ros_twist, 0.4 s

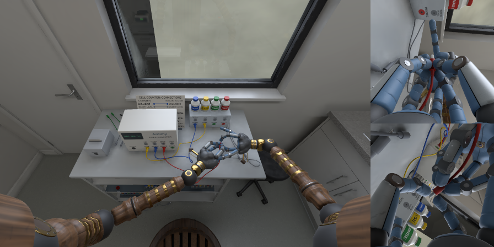R 624 -219 946, 21 96 -18, 18 14 97, 14, tips 0 -17 163, 128 0 170, 0 16 163, -127 0 171. L 588 -211 950, 73 -68 -13, 57 49 66, 10, tips 0 15 178, 14 0 178, 1 -14 178, -15 1 178. Base. Head 0 50. Camera 112 -3 1742, 64 0 -77, 0 -100 0

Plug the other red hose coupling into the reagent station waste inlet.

right_twist: {linear: {x: 0.008, y: -0.002, z: 0.000}, angular: {x: 0.00, y: 0.00, z: 0.00}}
right_gripper: {position: 0.014}
right_thumb: {thumb_x: 0.000, thumb_y: 0.004, thumb_z: 0.000}
right_index: {index_x: 0.031, index_y: 0.000, index_z: -0.023}
right_middle: {middle_x: 0.000, middle_y: 0.000, middle_z: 0.000}
right_ring: {ring_x: -0.019, ring_y: 0.000, ring_z: -0.017}
left_twist: {linear: {x: 0.000, y: 0.000, z: 0.000}, angular: {x: 0.00, y: 0.00, z: 0.00}}
left_gripper: {position: 0.000}
left_thumb: {thumb_x: 0.000, thumb_y: 0.000, thumb_z: 0.000}
left_index: {index_x: 0.000, index_y: 0.000, index_z: 0.000}
left_middle: {middle_x: 0.000, middle_y: 0.000, middle_z: 0.000}
left_ring: {ring_x: 0.000, ring_y: 0.000, ring_z: 0.000}
cmd_vel: {linear: {x: 0.000, y: 0.000}, angular: {z: 0.000}}
head: {pan: 0.00, tilt: 0.00}
